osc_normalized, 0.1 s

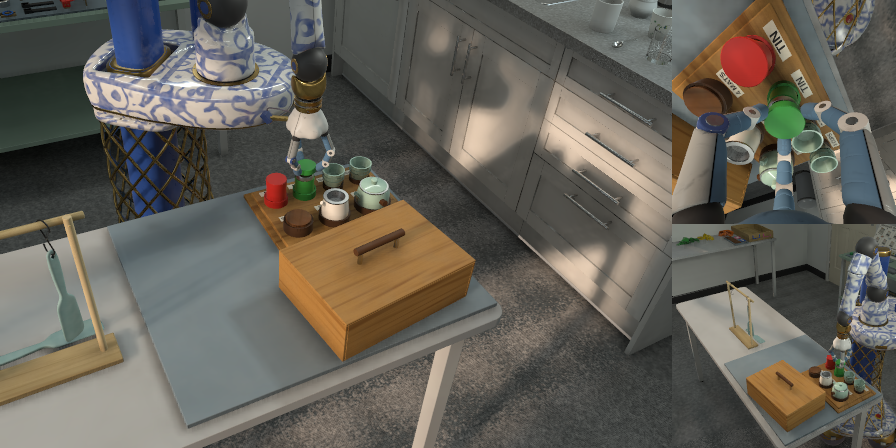R 307 -164 117, 0 0 -100, 37 93 0, 43, tips 0 -28 146, 26 15 146, -25 15 146. Base. Camera 600 -1364 979, -13 75 -64, 97 22 6

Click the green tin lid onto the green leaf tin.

[0.000, -0.002, -0.010, 0.001, 0.007, 0.000, 0.60, 0.000, 0.000, 0.000, 0.000, 0.000, 0.000, 0.000, 0.000, 0.000, 0.000, 0.000, 0.000]
